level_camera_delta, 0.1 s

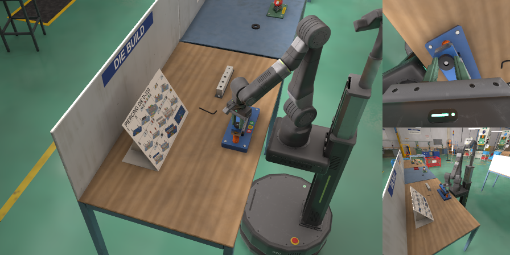R 197 1346 1321, 0 100 0, -75 0 66, 31. Base. Camera 1493, -1 72 70, 100 2 0

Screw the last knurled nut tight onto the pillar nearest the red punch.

R500501500501531500511 B500500500
